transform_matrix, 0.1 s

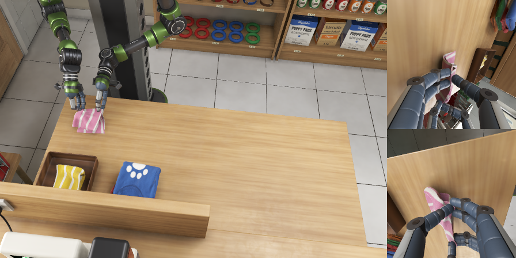R 427 -36 62, 20 13 -97, -98 -2 -21, 0, tips 0 -5 141, 12 6 144, -12 7 144. L 421 55 74, 72 -3 -69, 69 14 71, 0, tips 0 8 143, 12 -9 145, -12 -9 145. Base. Camera 1303 588 1356, -55 -6 -83, -17 99 4
right matrix: 0.047 -0.978 0.203 0.427 -0.991 -0.021 0.130 -0.036 -0.123 -0.207 -0.971 0.062; gripper: 0.000; thumb: 0.000 -0.005 0.141; index: 0.012 0.006 0.144; middle: -0.012 0.007 0.144
left matrix: -0.071 0.688 0.722 0.421 0.990 0.137 -0.032 0.055 -0.121 0.712 -0.691 0.074; gripper: 0.000; thumb: 0.000 0.008 0.143; index: 0.012 -0.009 0.145; middle: -0.012 -0.009 0.145
base: 0.000 0.000 0.000

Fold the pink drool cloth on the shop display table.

right matrix: 0.050 -0.974 0.223 0.419 -0.992 -0.021 0.127 -0.037 -0.119 -0.228 -0.966 0.053; thumb: 0.000 0.007 0.135; index: 0.012 -0.005 0.139; middle: -0.012 -0.004 0.139
left matrix: -0.073 0.693 0.717 0.412 0.990 0.136 -0.031 0.056 -0.119 0.708 -0.696 0.063; thumb: 0.000 -0.005 0.136; index: 0.012 0.002 0.140; middle: -0.012 0.002 0.140
